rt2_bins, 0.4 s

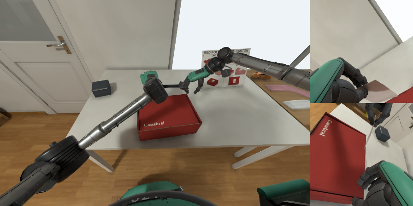R 531 -291 968, -2 -5 -100, 31 95 -5, 26, tips 15 26 125, 21 67 125, 4 67 126, -13 68 121, -27 70 110. L 540 -69 1022, 47 1 -88, -88 -1 -47, 0, tips 15 -41 124, 24 -50 125, 6 -54 125, -10 -43 56, -22 -41 51. Base. Head -9 43. Camera 114 -13 1352, 68 -11 -73, -15 -99 1

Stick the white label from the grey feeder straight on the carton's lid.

0 128 128 128 128 128 128 187 128 128 128 128 128 128 128 128 128 128 128 128 128 128 128 91 69 118 128 76 127 255 128 128 128 128 128 128 128 128 128 128 128 128 128 128 128 128 128 128 128 128
